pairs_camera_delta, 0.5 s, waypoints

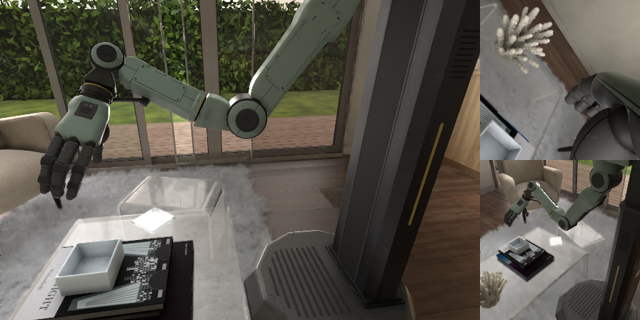R -341 33 579, -32 88 34, 14 40 -91, 115, tips 19 -26 140, 27 138 141, 5 138 142, -16 140 137. Camera 1003, -1 -92 -40

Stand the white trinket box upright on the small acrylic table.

position x=+1 y=+109 z=+47 thumb thumb_x=+1 thumb_y=+0 thumb_z=-1 index index_x=+0 index_y=+0 index_z=+0 middle middle_x=+0 middle_y=+1 middle_z=+0 ring ring_x=+0 ring_y=+0 ring_z=+0
